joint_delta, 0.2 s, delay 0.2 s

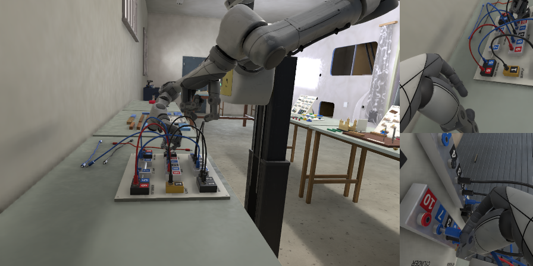R joints 48 44 -87 105 -59 31 31, 373 53 95, 29 73 -61, -93 36 -1, 0, tips 19 45 123, 19 58 124, 7 49 67, -11 47 60. L joints 88 135 -119 112 -41 50 99, 315 535 303, 0 0 -100, -70 71 0, 12, tips 16 -31 122, 18 -71 123, 6 -47 80, -11 -44 71. Torso joints 861. Base. Camera 418 1174 400, -16 -97 -20, -99 15 5

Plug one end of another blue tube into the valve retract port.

R488493501485502503484500t502514494i503487493m500500500r500500500 L500499500500500500500501t501500500i500500500m500500500r500500500 B500500500
